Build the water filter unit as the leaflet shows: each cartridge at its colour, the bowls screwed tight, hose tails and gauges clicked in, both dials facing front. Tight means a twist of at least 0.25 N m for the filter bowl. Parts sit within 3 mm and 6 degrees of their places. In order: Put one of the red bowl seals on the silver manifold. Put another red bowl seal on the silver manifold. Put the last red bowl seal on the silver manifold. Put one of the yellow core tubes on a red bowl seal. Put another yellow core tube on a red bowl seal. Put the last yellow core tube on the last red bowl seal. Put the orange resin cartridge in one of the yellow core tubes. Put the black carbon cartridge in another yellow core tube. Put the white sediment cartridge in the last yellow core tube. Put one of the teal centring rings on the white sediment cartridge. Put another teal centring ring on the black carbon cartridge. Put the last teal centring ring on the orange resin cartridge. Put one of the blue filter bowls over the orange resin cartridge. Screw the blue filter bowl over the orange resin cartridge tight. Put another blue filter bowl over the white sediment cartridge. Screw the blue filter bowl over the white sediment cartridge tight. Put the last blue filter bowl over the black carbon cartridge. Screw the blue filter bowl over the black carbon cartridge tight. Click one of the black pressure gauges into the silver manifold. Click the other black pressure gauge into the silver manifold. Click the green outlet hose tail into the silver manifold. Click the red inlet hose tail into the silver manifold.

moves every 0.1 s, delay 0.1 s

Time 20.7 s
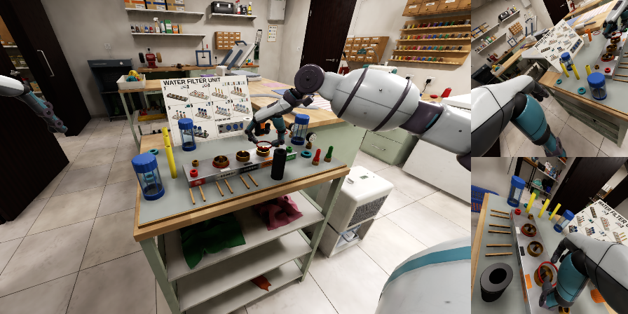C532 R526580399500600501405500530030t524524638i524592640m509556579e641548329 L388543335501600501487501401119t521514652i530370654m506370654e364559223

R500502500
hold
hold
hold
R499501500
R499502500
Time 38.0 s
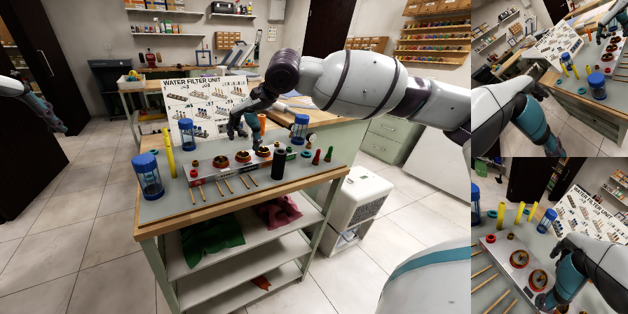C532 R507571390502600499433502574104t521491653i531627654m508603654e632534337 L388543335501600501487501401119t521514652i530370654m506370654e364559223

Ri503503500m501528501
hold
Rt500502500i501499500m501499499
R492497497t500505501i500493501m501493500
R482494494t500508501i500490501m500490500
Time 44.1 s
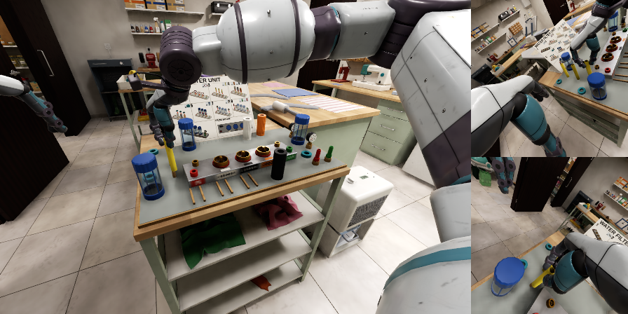C532 R450557372499600500433500574008t522544653i534573655m509572654e584494353 L388543335501600501487501401119t521513652i530370654m506370654e364559223

R532472506
R541476508
R546480510
R547484510
R547487510500500499500
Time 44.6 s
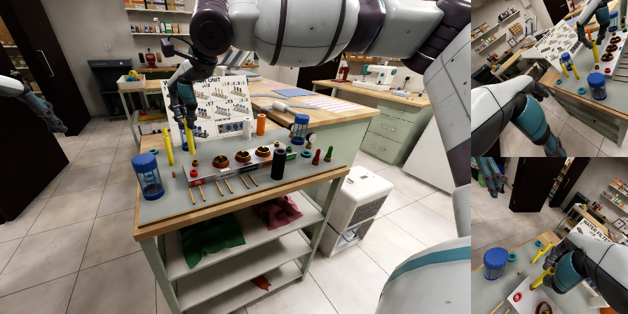C532 R470546376499600500433499574008t522544653i534573655m509572654e603499347 L388543335501600501487501401119t521514652i530370654m506370654e364559223

R542493509e535526491
R536499508
R527507506
R518513504
R508517502
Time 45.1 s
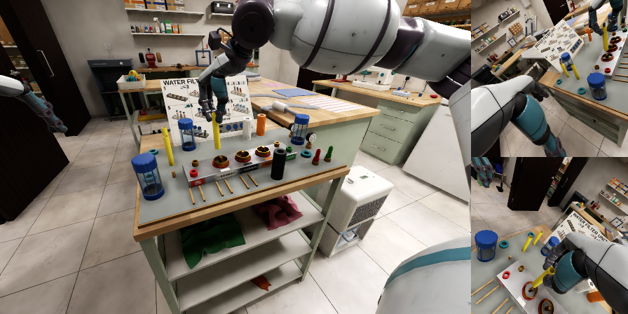C532 R487548380499600500433499574008t522544653i534573655m509572654e618511344 L388543335501600501487501401119t521514652i530370654m506370654e364559223

R502516501
R500511501
R500506500
hold
hold
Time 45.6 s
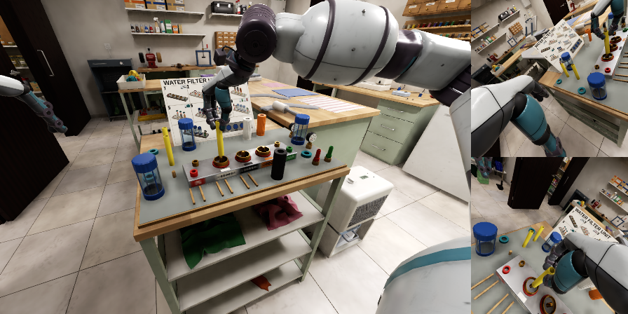C532 R487552380500600500433500574008t522544653i534573655m509572654e619513344 L388543335501600501487501401119t521514652i530370654m506370654e364559223

R500500500
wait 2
R498503501
R497506501
R498509501i498492497
R500510501
R502513500501500502500
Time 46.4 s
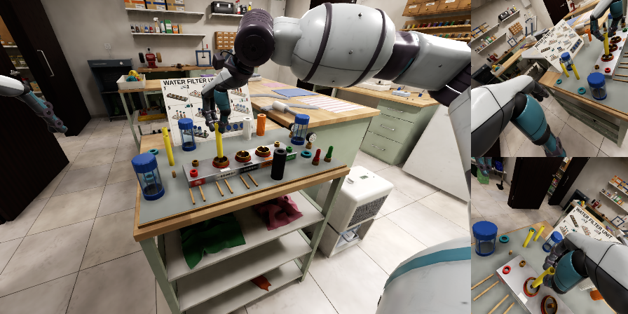C532 R487555380500600500433500574008t522544653i534573654m509572654e618514344 L388543335501600501487501401119t521514652i530370654m506370654e364559223

R504515499501500504500
R504514499
R502510500
hold
hold
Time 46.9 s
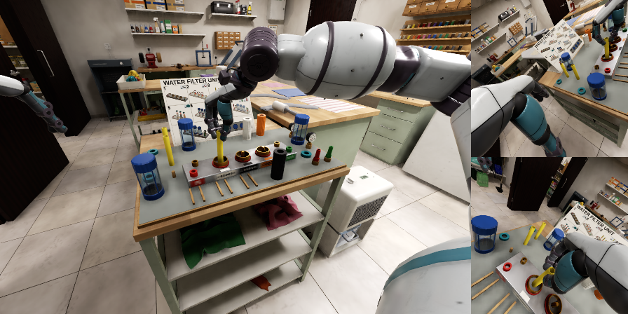C532 R487561380496600501433497574008t522544653i534573654m509572654e621518343 L388543335501600501487501401119t521514652i530370654m506370654e364559223

hold
R500500500
Rt501509497i499494498m499496498
Rt500503499i500498499m500499499
Rt500499500i500501500m500501500
hold
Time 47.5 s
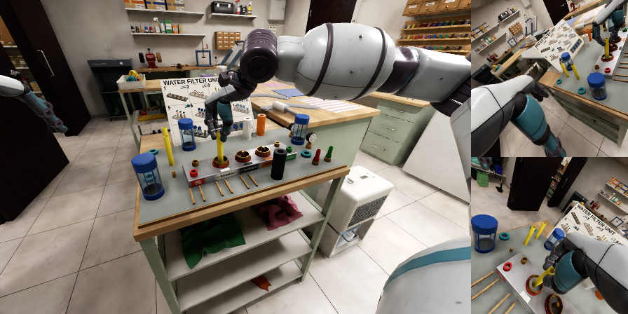C532 R487561380496600501433497574010t521543653i534573654m509573654e621518343 L388543335501600501487501401119t521513652i530370654m506370654e364559223

Ri500501500m500501500
Rt500499500i500501500m500501500
Rt500497500i500503500m500503500
Rt500495500i499505500m500505500
Rt500497500
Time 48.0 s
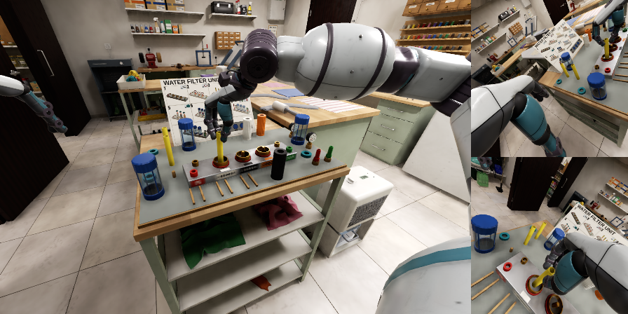C532 R487561380496600501433497574017t521539653i534577654m509576654e621518343 L388543335501600501487501401119t521514652i530370654m506370654e364559223

Rt500498500i500502500
R500498500t500498500i500501500m500502500
R500490500t500497500i500502500m500502500
R499480500
R495473500
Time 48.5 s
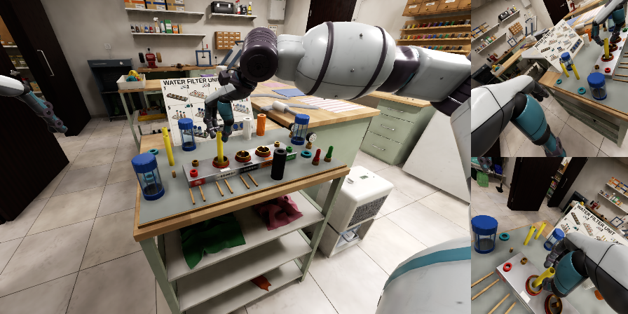C532 R487557380496600501433497574025t521536653i534581654m509580654e621517343 L388543335501600501487501401119t521514652i530370654m506370654e364559223

R489473502t500498500i500502500m500502500e489485504
R476479505t500494500i500505500m500506500
R464487508
R454494510500499499500
R449499510500499499500
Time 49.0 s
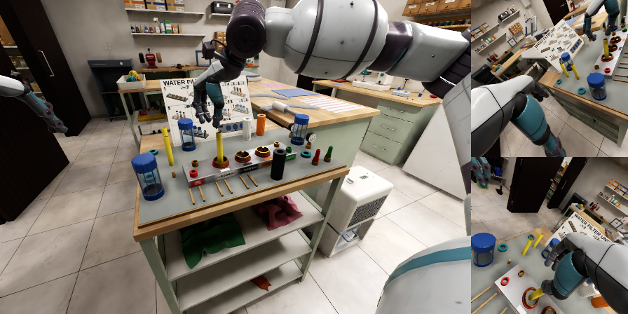C532 R476548383497600501433497574035t521530653i534586654m509586654e607504347 L388543335501600501487501401119t521514652i530370654m506370654e364559223

R448503511500500499500
R448504511e448478512
R450507510500500500500e450485511
R453510510500500500500e453490510
R462515509501500500500e462495508
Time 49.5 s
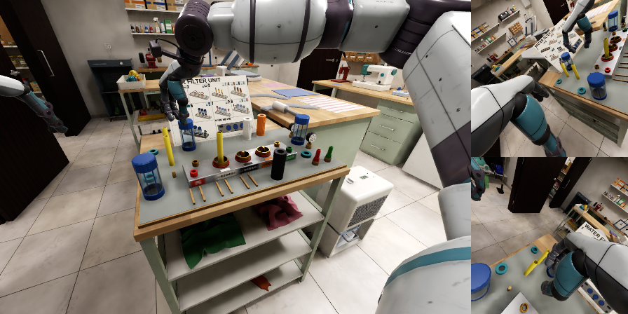C532 R448550388500600499432500574036t521530653i534586654m509587654e581493353 L388543335501600501487501401119t521513652i530370654m506370654e364559223

R473518506e473499506
R487520503e487505505
R496517501
R500511501
R500506500500500500500
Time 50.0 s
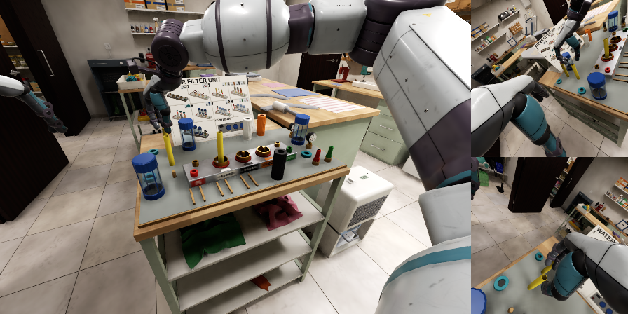C532 R440558390500600500432499574036t521530653i534586654m509587654e573494355 L388543335501600501487501401119t521514652i530370654m506370654e364559223

hold
R499501500
R500501500
hold
hold
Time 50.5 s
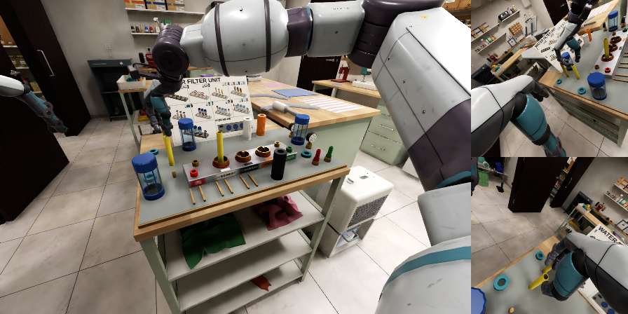C532 R440559390500600500432500574036t521530653i534586654m509587654e573494355 L388543335501600501487501401119t521514652i530370654m506370654e364559223

hold
R501506500t500502500i500499500m500499500
R502512501500501500500t500505500i500495500m500496500
R502517501
R501517501i500495500m500496500
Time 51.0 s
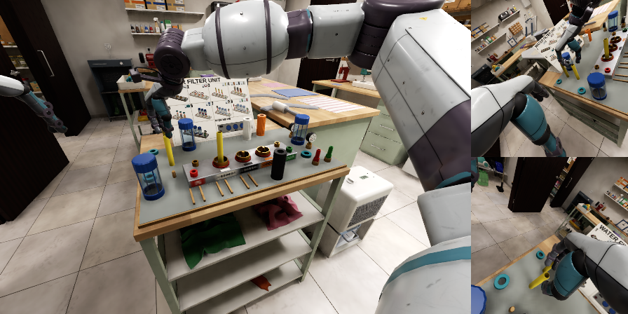C532 R441563390500600500433499574029t521533653i534582655m509583654e573495356 L388543335501600501487501401119t521514652i530370654m506370654e364559223

R501515500t500503500i500496500m500496500
R500512500m500496500
R500507500t500503500
Rt500501500i500499500m500499500
Rt501505499i500496499m500498499
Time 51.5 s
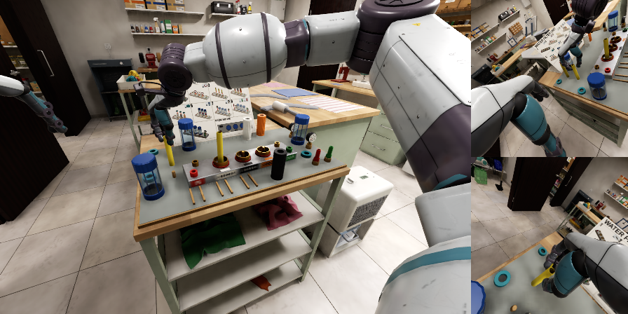C532 R441569390500600500433500574021t521537653i534578655m509579654e572497357 L388543335501600501487501401119t521514652i530370654m506370654e364559223

Rt500501500i500498500m500498500
Rt500503500i500496500m500496500
Rt500502501i500497501m500497501
Ri500496500m500496500
Rt500503500i500495500m500496500
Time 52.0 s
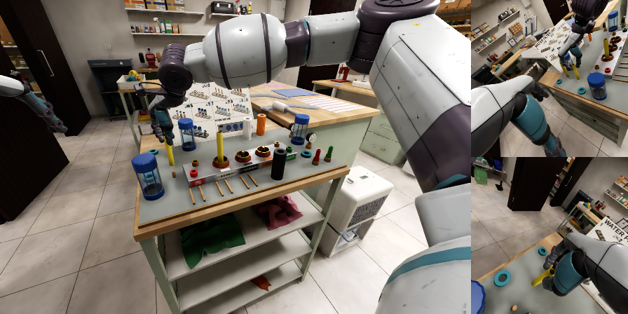C532 R441569390500600500433500574013t522540653i534573655m509574654e572497357 L388543335501600501487501401119t521514652i530370654m506370654e364559223

Rt499500500i500494500m500495500
Rt500502500i500499500m499500500
Rt501508498i499498499m500499499
Rt501514496i499497498m500497498
Rt501515495i499494497m500494497
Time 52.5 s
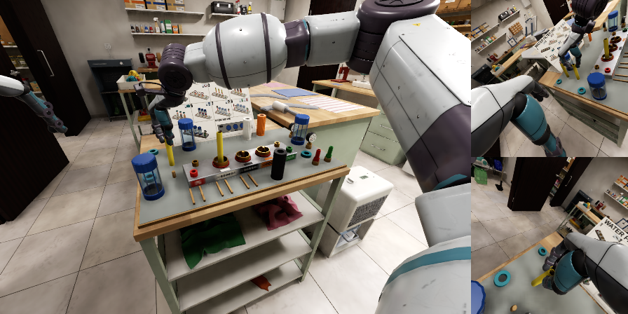C532 R441569390500600500433500574010t522542653i534571655m509573654e572497357 L388543335501600501487501401119t521514652i530370654m506370654e364559223

Rt501513496
R500498500t501513496i498493497m499492497
R500490500i498493498
R500481500
R503477499
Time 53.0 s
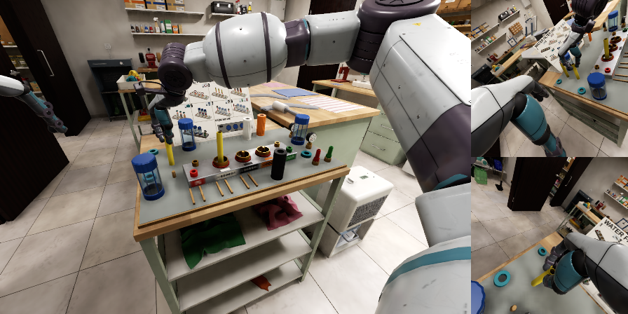C532 R441565390500600500433500574008t522543653i534571654m508572654e573495356 L388543335501600501487501401119t521514652i530370654m506370654e364559223

R508478499
R521481500
R534484501e534508495
R546486500
R552489499
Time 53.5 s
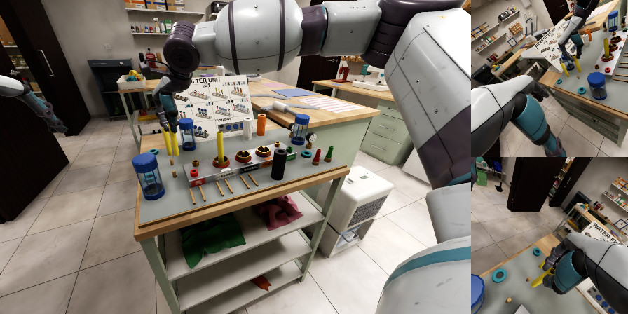C532 R451556390499600501433499574008t522543653i534571655m508572654e586496353 L388543335501600501487501401119t521514652i530370654m506370654e364559223

R553489499
R553489499499499499500
R552489499
R553490499
R553490499
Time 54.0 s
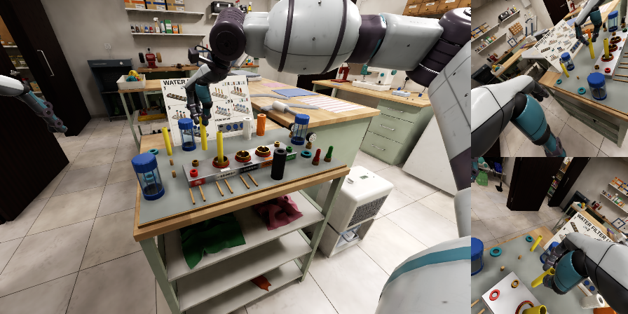C532 R481550390499600501432499574008t521543653i534571655m508572654e612507346 L388543335501600501487501401119t521514652i530370654m506370654e364559223

R553490499
R548492500
R542495500
R532500500
R523506500
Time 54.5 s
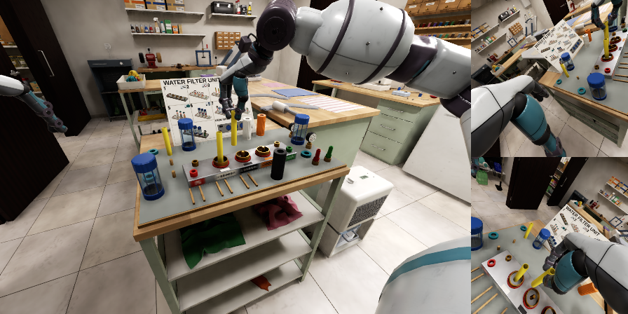C532 R502546389499600500432499574008t521543653i534571655m508572654e628523339 L388543335501600501487501401119t521514652i530370654m506370654e364559223

R513511500
R505513500
R501510500
R500506500
hold
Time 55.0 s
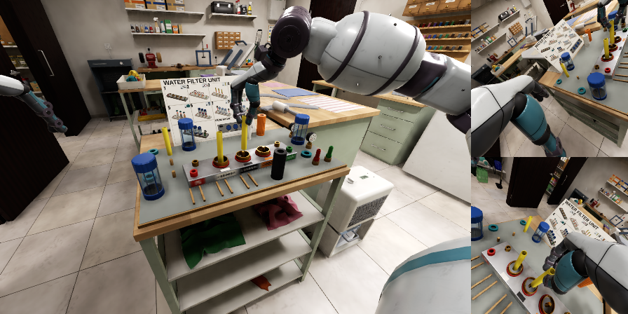C532 R507551389500600500432500574008t521543653i534571655m508572654e631528337 L388543335501600501487501401119t521514652i530370654m506370654e364559223

R500501500
hold
hold
R498502501
R497505502
R497509502
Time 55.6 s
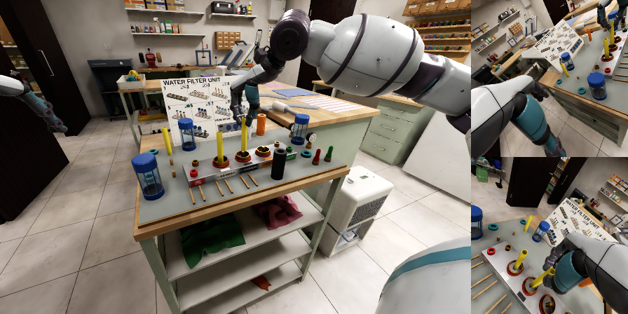C532 R507553390500600500432500574008t521543653i534571655m508572654e631527338 L388543335501600501487501401119t521514652i530370654m506370654e364559223

R498511501
R500514498502500500500
R501515496503500500500
R500513497
R500510499
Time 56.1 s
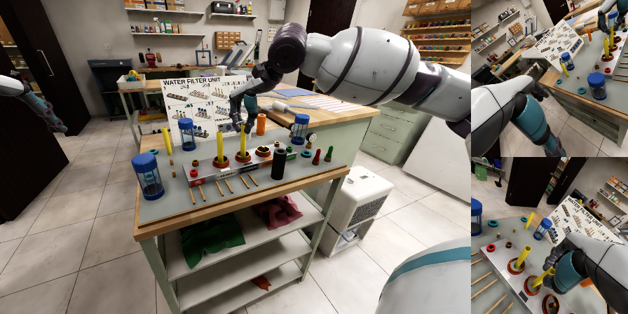C532 R506559389500600503432498574008t521543653i534571655m508572654e632530337 L388543335501600501487501401119t521514652i530370654m506370654e364559223

R500506500
R500503500
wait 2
Rt500506499i499496499m500497499
Rt500501500i500499500m500499500
Rt500499500i500501500m500501500
hold
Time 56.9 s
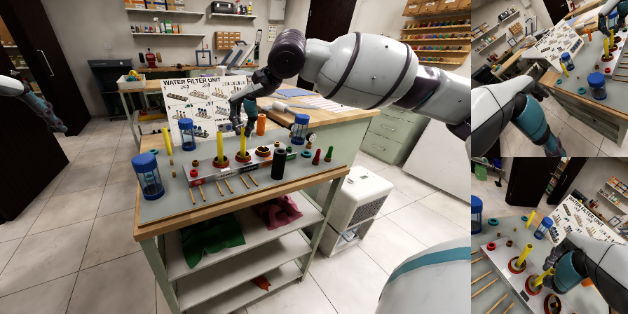C532 R506561389500600503432498574011t521541653i534572655m508573654e632531337 L388543335501600501487501401119t521514652i530370654m506370654e364559223

Ri500501500m500501500
Rt500499500i500502500m500501500
Rt500496500i500505500m500505500
Rt500495499i500505499m500505499
Rt500497500i500504500m500504500
Rt500499500i500503500
R500494500t500498500i500504500m500503500
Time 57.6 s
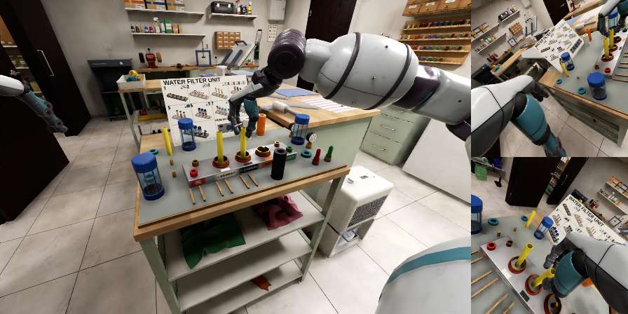C532 R506561389500600502432498574021t521537653i534578655m508579654e632531337 L388543335501600501487501401119t521514652i530370654m506370654e364559223

R500483500t500498500
R497474501
R491472502e491484506
R479475505t500496500i500504500m501504500
R465483509t500495500i500505500m501505500
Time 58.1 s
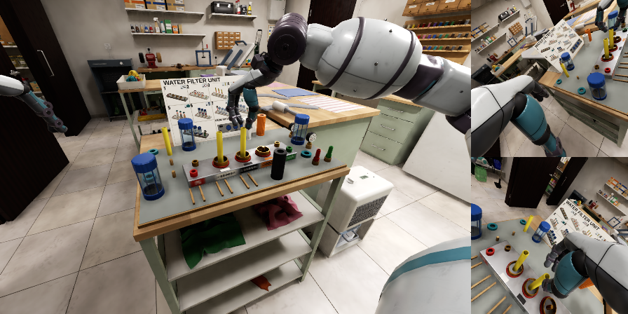C532 R502550390500600502432498574027t521534653i534582654m509582654e628524340 L388543335501600501487501401119t521514652i530370654m506370654e364559223

R453490513
R447497514
R446501515500500501500
R447503515e453470516
R447503515e451476516
